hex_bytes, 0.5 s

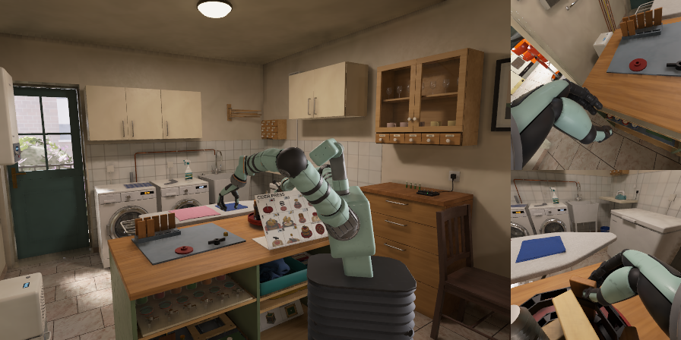R 102 459 2071, -67 73 17, 24 -1 97, 7, tips 13 30 105, 18 49 105, 4 50 105. L -107 305 1229, 13 96 25, 99 -12 -6, 30, tips 12 -18 104, 18 -60 105, 3 -61 105. Base. Camera 1474, 0 12 99, 100 1 0

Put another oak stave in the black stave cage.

7EA7F880E8147FC7F6FFF7E778382B80484B816800827815800800800800800800A7E80080080080180880180080D801800800800
